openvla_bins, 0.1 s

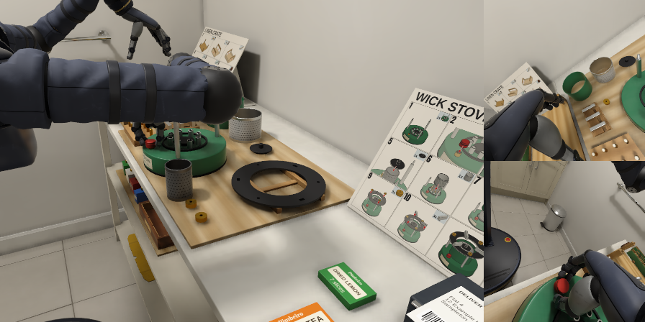R -240 -53 1010, 0 91 41, -91 -17 39, 29, tips 15 25 124, 24 69 125, 7 69 125, -10 40 66, -22 39 59. L -278 -322 1151, -2 90 43, -85 22 -49, 96, tips 15 12 123, 21 -106 124, 4 -106 125, -13 -107 122, -28 -104 102. Base. Camera 479, 2 -90 -43

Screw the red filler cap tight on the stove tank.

128 128 128 129 92 111 76 128 128 128 128 128 128 128 128 128 128 128 128 128 128 128 128 128 128 128 128 128 255 128 128 128 128 128 128 128 128 128 128 128 128 128 128 128 128 128 128
